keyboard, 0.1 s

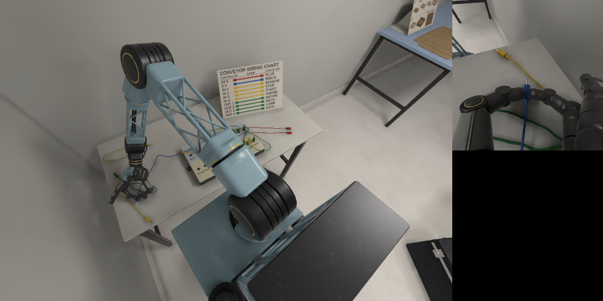R -447 945 307, -5 69 -72, -99 -10 -2, 6, tips 0 -17 157, 30 107 170, 0 12 159, -30 119 162. Base. Head -37 58. Camera 971, 0 85 53, 100 0 0

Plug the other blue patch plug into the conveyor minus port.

> d2 r25 w2 x6 thumb 0 -3 2 index 0 -3 2 middle 0 4 3 ring 0 -3 2
